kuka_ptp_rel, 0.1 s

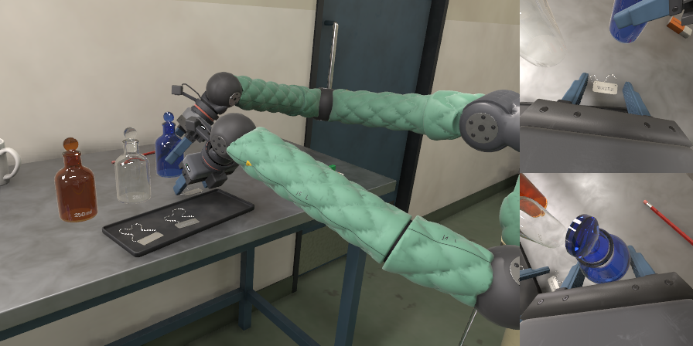R joints -9 84 19 108 63 -66 -145, 720 -726 52, 65 -19 -74, -28 -96 0, 69. L joints 72 -21 -63 61 69 -65 164, 732 -586 19, 3 -70 -71, -100 -4 0, 63. Torso joints 469. Camera 1156 163 376, -59 -72 -35, -78 62 5

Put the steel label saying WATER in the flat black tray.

R: GRIP(63.3)
L: PTP_REL {A1 -0.15, A2 -0.03, A3 -0.05, A4 -0.10, A5 -0.07, A6 0.10, A7 -0.12}
